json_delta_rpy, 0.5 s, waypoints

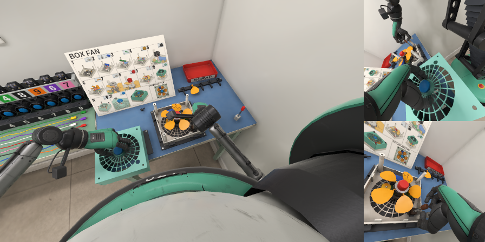R 354 -157 896, 1 0 -100, 94 -34 1, 13, tips 17 27 106, 17 67 108, 6 43 74, -10 40 66, -22 39 60. L 307 180 884, 0 -1 -100, -7 100 -1, 54, tips 15 -12 124, 23 -81 126, 7 -83 125, -10 -40 66, -21 -39 60. Base. Head -15 59. Camera 73 -18 1421, 49 -13 -86, -26 -97 0

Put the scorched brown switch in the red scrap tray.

{"right": {"position": {"x": 0.3, "y": 0.9, "z": -0.3}, "rotation": {"roll": 0.0, "pitch": 0.0, "yaw": -0.5}, "grip": 0.03, "thumb": {"thumb_x": 0.0, "thumb_y": 4.9, "thumb_z": 0.0}, "index": {"index_x": 1.3, "index_y": -10.7, "index_z": -0.8}, "middle": {"middle_x": 0.0, "middle_y": 0.1, "middle_z": 0.4}, "ring": {"ring_x": -0.1, "ring_y": 0.0, "ring_z": 0.2}, "little": {"little_x": 0.7, "little_y": -0.7, "little_z": -0.5}}, "left": {"position": {"x": -0.6, "y": 0.3, "z": -2.9}, "rotation": {"roll": -0.3, "pitch": 0.1, "yaw": -0.1}, "grip": 0.26, "thumb": {"thumb_x": 1.0, "thumb_y": -18.4, "thumb_z": -2.4}, "index": {"index_x": 0.0, "index_y": 10.2, "index_z": -1.4}, "middle": {"middle_x": -0.6, "middle_y": 10.6, "middle_z": -2.1}, "ring": {"ring_x": 0.1, "ring_y": -0.3, "ring_z": -5.3}, "little": {"little_x": 1.0, "little_y": -0.5, "little_z": -3.9}}, "base": {"forward": -0.1, "left": -0.1, "turn_left": 0.0}}
